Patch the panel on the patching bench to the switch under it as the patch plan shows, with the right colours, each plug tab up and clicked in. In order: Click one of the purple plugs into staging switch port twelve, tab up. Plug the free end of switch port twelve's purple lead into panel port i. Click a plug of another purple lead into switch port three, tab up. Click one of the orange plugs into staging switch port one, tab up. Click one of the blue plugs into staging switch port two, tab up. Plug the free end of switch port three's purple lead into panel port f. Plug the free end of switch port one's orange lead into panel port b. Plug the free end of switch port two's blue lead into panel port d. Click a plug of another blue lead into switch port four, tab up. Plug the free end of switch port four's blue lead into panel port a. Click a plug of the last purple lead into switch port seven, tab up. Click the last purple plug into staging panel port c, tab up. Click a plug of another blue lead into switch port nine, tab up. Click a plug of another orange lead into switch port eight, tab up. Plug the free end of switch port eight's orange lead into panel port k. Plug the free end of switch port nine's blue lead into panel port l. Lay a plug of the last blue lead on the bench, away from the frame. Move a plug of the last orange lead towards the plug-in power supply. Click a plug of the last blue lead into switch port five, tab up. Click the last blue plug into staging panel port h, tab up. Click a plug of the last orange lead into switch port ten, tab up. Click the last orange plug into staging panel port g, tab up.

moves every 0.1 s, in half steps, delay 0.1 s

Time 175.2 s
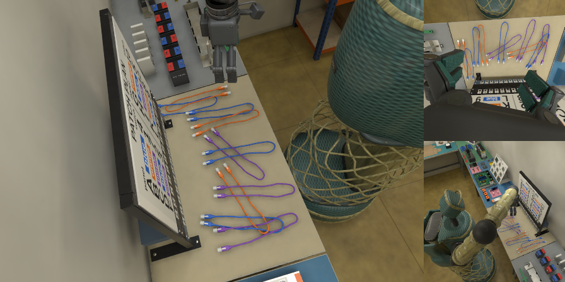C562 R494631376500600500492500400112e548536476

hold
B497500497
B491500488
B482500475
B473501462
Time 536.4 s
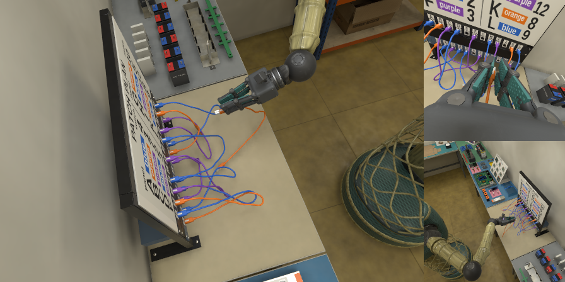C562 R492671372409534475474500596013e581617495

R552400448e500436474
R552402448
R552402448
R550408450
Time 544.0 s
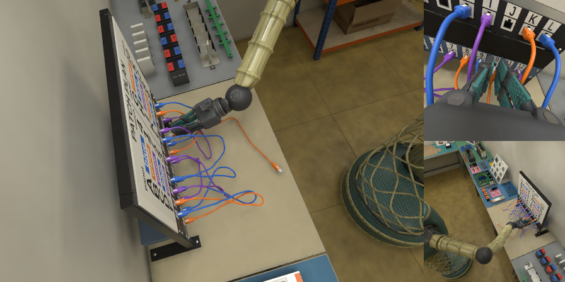C562 R447702372409534475474500597013e562627471

hold
hold
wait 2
R496498498502500498500
R492498498
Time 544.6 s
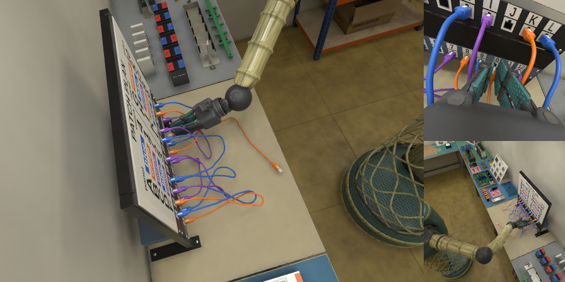C562 R447702372409534475474500597013e562626471

R492498496
R492498498
R492498498
R490500496
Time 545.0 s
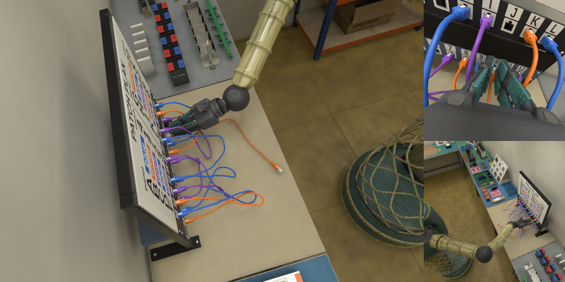C562 R444702371409535476474500597013e561626469

R490500496
R490498496
hold
hold
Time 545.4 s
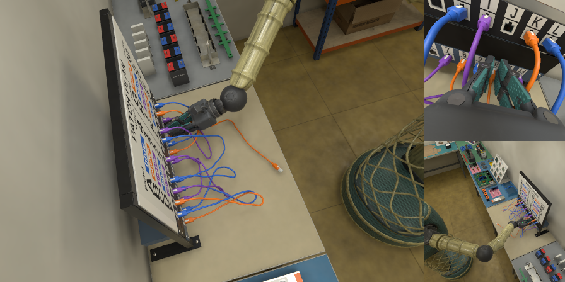C562 R443702371410535476474500597013e561626468

hold
hold
R486500494
R474502492
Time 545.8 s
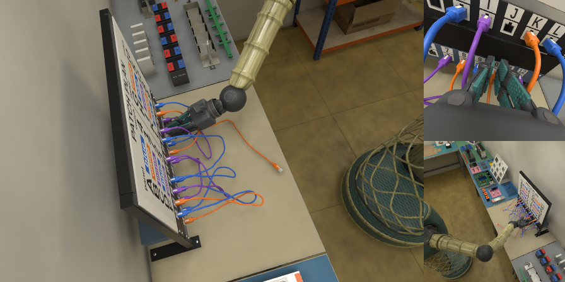C562 R442702371410535476474500597013e561626468

R474502490
R478502494
R478504494
hold
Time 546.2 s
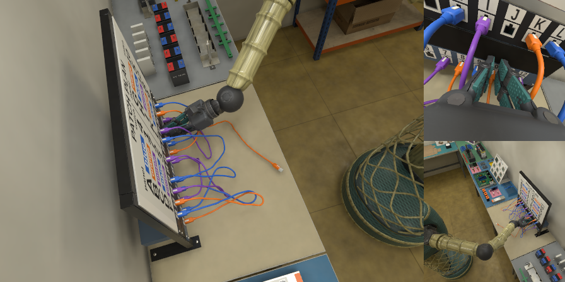C562 R440702370410537476474500597013e560625465

R480504496
hold
hold
R492502498
R502500500
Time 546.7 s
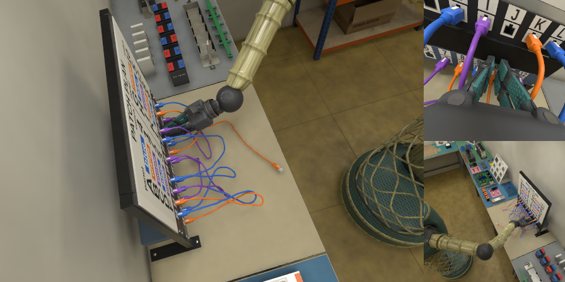C562 R440702370410536476474500597013e560625465

R504500500
hold
hold
R502498498500500500512
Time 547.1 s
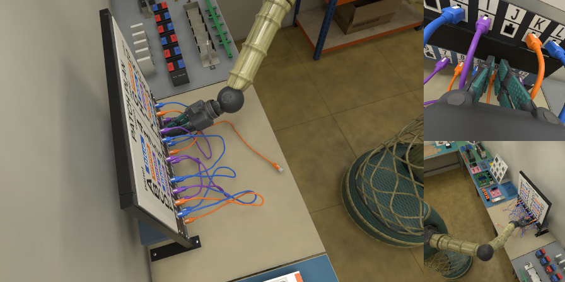C562 R440702370409535476474500597013e560626466

hold
hold
hold
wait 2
R506496500
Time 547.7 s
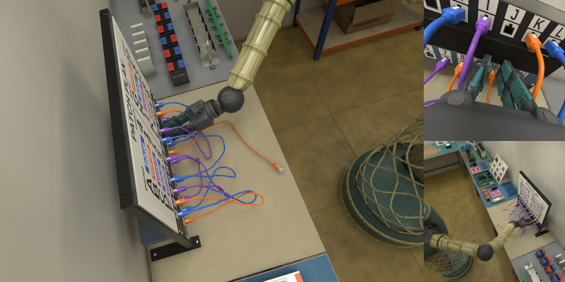C562 R441702370409535476474500597025e560626466

R512490502
R526480506
R544472510
R564464514
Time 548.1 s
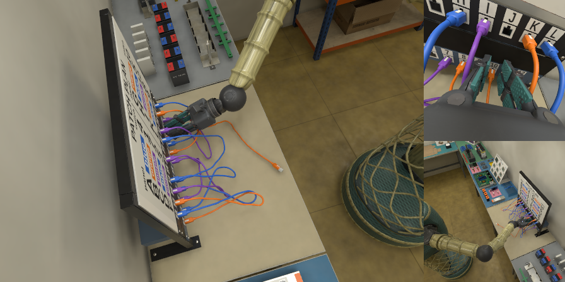C562 R445699371409535476474500597025e563624471

R580462518
R594458522
R604458522
R610458524500498502500
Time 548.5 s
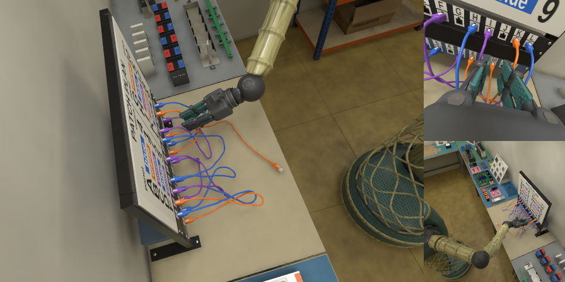C562 R460692374409535476474500597025e569622481

R610464520500494500500
R604476506500482500500
R596486486500466500500
R586498468500448500500
